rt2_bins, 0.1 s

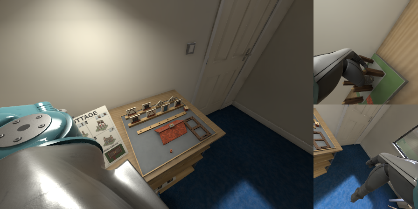R 429 -200 308, 0 0 -100, 100 0 0, 96, tips 15 -12 123, 21 106 124, 4 106 125. L 29 731 108, -23 12 -97, -41 -91 -2, 17, tips 15 -24 124, 15 -69 125, 6 -43 72. Base. Head 43 41. Camera 108 58 618, 55 51 -66, 68 -73 0

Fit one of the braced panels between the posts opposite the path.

0 128 128 128 128 128 128 0 128 128 128 128 128 128 128 128 128 128 128 137 128 128 128 211 128 128 128 128 128 128 128 128 129 128 128 128 128 128
